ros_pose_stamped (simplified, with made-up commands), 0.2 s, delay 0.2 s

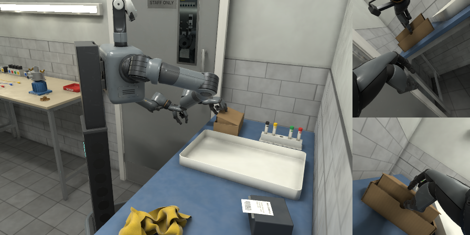R 598 -76 98, 49 -23 -84, 69 -49 54, 19, tips 17 21 124, 26 71 125, 6 44 69, -13 42 61. L 451 135 -26, 34 -23 -91, -76 51 -41, 13, tips 17 -26 124, 25 -67 125, 6 -44 75, -13 -40 66. Base. Camera -192 -1267 639, 36 85 -38, 92 -38 2
right_pose: {position: {x: 0.5978, y: -0.0760, z: 0.0983}, orientation: {x: 0.846, y: 0.451, z: 0.170, w: 0.227}}
right_gripper: {position: 0.0193}
right_thumb: {thumb_x: 0.0170, thumb_y: 0.0215, thumb_z: 0.1240}
right_index: {index_x: 0.0256, index_y: 0.0706, index_z: 0.1255}
right_middle: {middle_x: 0.0056, middle_y: 0.0439, middle_z: 0.0689}
right_ring: {ring_x: -0.0133, ring_y: 0.0416, ring_z: 0.0611}
left_pose: {position: {x: 0.4507, y: 0.1355, z: -0.0260}, orientation: {x: -0.458, y: 0.864, z: -0.184, w: 0.096}}
left_gripper: {position: 0.0125}
left_thumb: {thumb_x: 0.0167, thumb_y: -0.0262, thumb_z: 0.1237}
left_index: {index_x: 0.0253, index_y: -0.0666, index_z: 0.1253}
left_middle: {middle_x: 0.0056, middle_y: -0.0437, middle_z: 0.0747}
left_ring: {ring_x: -0.0131, ring_y: -0.0403, ring_z: 0.0665}
base: {forward: 0.0000, left: 0.0000, turn_left: 0.000}

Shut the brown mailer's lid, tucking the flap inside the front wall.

right_pose: {position: {x: 0.5960, y: -0.0716, z: 0.0897}, orientation: {x: 0.871, y: 0.468, z: 0.093, w: 0.121}}
right_gripper: {position: 0.0235}
right_thumb: {thumb_x: 0.0170, thumb_y: 0.0180, thumb_z: 0.1240}
right_index: {index_x: 0.0257, index_y: 0.0744, index_z: 0.1254}
right_middle: {middle_x: 0.0056, middle_y: 0.0439, middle_z: 0.0671}
right_ring: {ring_x: -0.0133, ring_y: 0.0418, ring_z: 0.0598}
left_pose: {position: {x: 0.4509, y: 0.1349, z: -0.0261}, orientation: {x: -0.458, y: 0.864, z: -0.184, w: 0.096}}
left_thumb: {thumb_x: 0.0166, thumb_y: -0.0258, thumb_z: 0.1236}
left_middle: {middle_x: 0.0056, middle_y: -0.0437, middle_z: 0.0746}
left_ring: {ring_x: -0.0131, ring_y: -0.0403, ring_z: 0.0671}
